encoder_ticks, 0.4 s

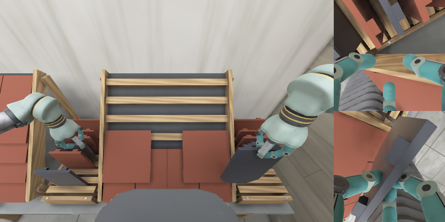R joints 84 70 -62 135 -125 140 15, 306 -320 1172, -8 0 -100, -100 0 8, 4, tips 0 -18 146, 4 4 146, -6 4 145. L joints 80 74 -85 109 -126 102 3, 423 423 1044, 3 -1 -100, 100 0 3, 42, tips 0 29 147, 25 -14 147, -25 -15 147. Torso joints 497. Base. Head 0 42. Camera 109 -1 1539, 74 0 -67, 0 -100 0
3007,2843,1338,3589,630,3637,2215,4,0,-18,146,4,4,146,-6,4,145,2959,2891,1076,3287,611,3207,2082,42,0,29,147,25,-14,147,-25,-15,147,497,0,0,2048,2049,2527

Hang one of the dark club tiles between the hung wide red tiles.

2998,2557,1347,3558,625,3672,2454,28,0,9,130,-26,-14,116,23,-14,118,2936,2945,1069,3207,633,3168,1969,41,0,29,147,25,-14,147,-25,-14,147,498,0,0,2048,2050,2527
